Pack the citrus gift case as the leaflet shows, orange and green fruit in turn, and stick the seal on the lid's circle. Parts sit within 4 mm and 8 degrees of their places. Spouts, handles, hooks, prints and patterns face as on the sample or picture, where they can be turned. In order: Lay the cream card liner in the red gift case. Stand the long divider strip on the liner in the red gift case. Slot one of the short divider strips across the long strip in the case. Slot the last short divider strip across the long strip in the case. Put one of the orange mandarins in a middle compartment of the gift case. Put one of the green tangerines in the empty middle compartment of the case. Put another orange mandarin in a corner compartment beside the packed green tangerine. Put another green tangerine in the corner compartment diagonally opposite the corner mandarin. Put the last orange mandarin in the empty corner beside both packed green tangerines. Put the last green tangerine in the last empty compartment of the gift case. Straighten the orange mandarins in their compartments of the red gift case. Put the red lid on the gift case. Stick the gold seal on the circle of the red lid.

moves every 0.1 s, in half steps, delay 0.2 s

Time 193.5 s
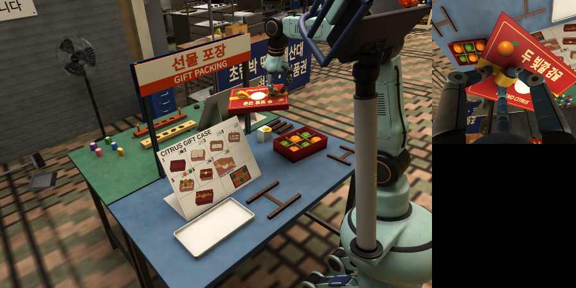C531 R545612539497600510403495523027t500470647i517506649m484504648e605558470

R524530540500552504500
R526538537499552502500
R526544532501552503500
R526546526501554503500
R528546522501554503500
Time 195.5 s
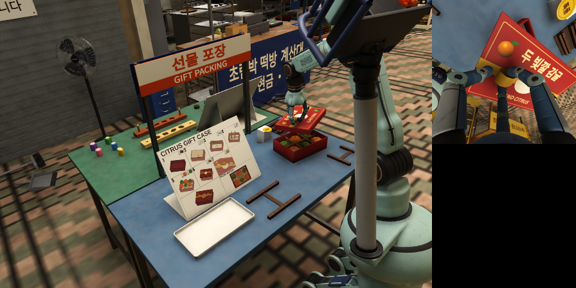C531 R574663563509599508560488579027t500470647i517506649m484504648e600564487

R521548511504542500500
R518544509504534500500
R510534506503520499500
R504526502502508501500
R500514500502502501500
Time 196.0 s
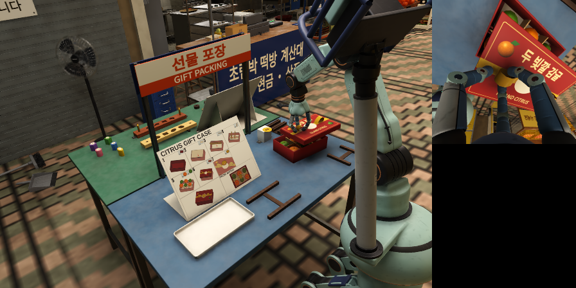C531 R579676566512599507584486552027t500470647i517506649m484504648e598567493

R501504498
hold
hold
hold
hold
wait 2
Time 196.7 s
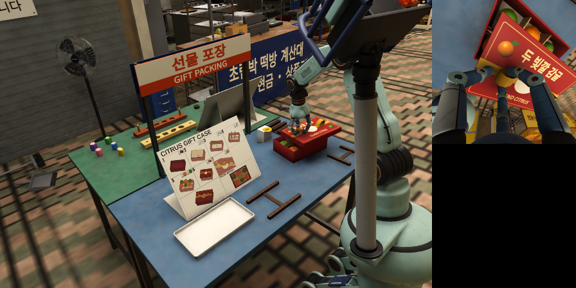C531 R579677566512599508584486552027t500470647i517506649m484504648e598567494

R486506507504498500500
R471512514510496502500
R458516517514496503500
R456520518516496504500
R469524513512496503500
R484528507
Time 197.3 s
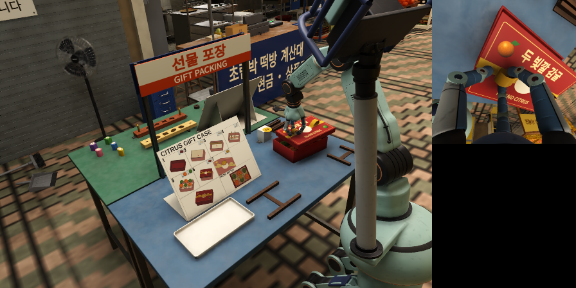C531 R571681570510598517583483553027t500470647i517506649m484504648e595569495

R494526504
R500522506
R503514510
R503510514497500501500
R504512512491500501500
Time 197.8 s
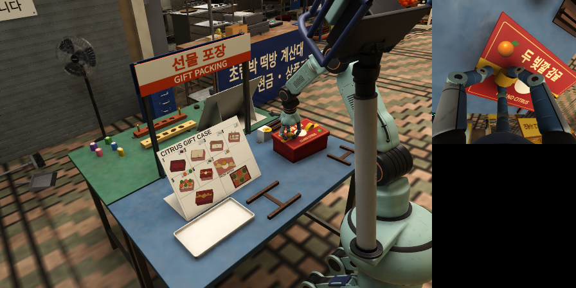C531 R569687572509598519583482553027t500470647i517506649m484504648e593572499

R503514510487500501500
R502518505488500502500
R500520500493500501500
R499520497
R499516497
